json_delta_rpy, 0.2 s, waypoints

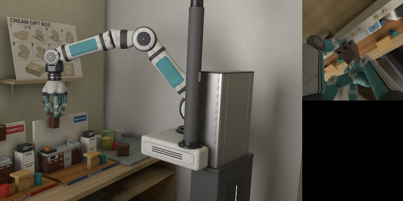R 551 367 268, -1 0 -100, -99 -14 1, 37, tips 0 -47 146, -13 4 121, 8 14 150, -8 14 150, 20 7 93. Base. Camera -687 1110 534, 66 -74 -14, -74 -67 3

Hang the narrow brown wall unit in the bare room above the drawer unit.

{"arm": {"position": {"x": -0.2, "y": -0.5, "z": -2.4}, "rotation": {"roll": -0.1, "pitch": 0.1, "yaw": 0.2}, "grip": 0.13, "thumb": {"thumb_x": 0.0, "thumb_y": 17.8, "thumb_z": -5.1}, "index": {"index_x": -1.5, "index_y": 0.8, "index_z": -1.7}, "middle": {"middle_x": -3.5, "middle_y": -11.6, "middle_z": -5.6}, "ring": {"ring_x": 3.2, "ring_y": -12.1, "ring_z": -5.7}, "little": {"little_x": 0.1, "little_y": -0.4, "little_z": 1.2}}, "base": {"forward": 0.1, "left": 0.0, "turn_left": 0.0}}
